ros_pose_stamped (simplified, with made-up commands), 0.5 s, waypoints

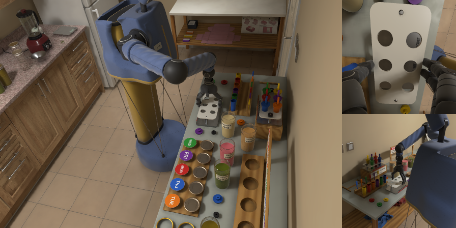R 549 -98 83, 0 -1 -100, -97 -26 1, 119, tips 0 -74 177, 15 67 179, -15 67 178. Base. Camera 1220 -1433 1397, -44 59 -68, 85 51 -11
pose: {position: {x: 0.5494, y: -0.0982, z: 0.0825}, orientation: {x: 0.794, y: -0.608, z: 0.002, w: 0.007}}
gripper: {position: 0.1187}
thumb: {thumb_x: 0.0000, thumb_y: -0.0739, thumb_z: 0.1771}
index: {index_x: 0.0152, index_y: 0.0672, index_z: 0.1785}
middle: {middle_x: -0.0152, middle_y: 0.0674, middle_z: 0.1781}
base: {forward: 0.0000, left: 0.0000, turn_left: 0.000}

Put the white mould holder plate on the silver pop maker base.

pose: {position: {x: 0.5492, y: -0.0989, z: 0.0719}, orientation: {x: 0.796, y: -0.605, z: -0.003, w: 0.002}}
gripper: {position: 0.1043}
thumb: {thumb_x: 0.0000, thumb_y: -0.0464, thumb_z: 0.1781}
index: {index_x: 0.0152, index_y: 0.0452, index_z: 0.1786}
middle: {middle_x: -0.0152, middle_y: 0.0478, middle_z: 0.1785}
base: {forward: 0.0004, left: -0.0002, turn_left: 0.000}
